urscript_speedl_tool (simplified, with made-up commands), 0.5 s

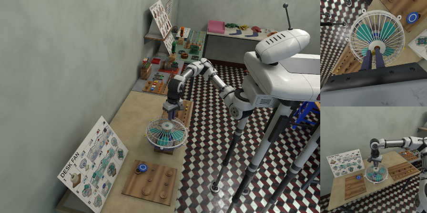R 109 792 929, 0 100 -1, -78 0 -62, 12. Base. Camera 1044, 3 61 79, 100 -5 0

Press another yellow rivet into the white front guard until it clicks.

speedl(in_tool([0.112, 0.189, 0.078, 0.00, 0.00, 0.76]), a=5)
rq_move(254)
set_base([0.000, 0.000, 0.000])
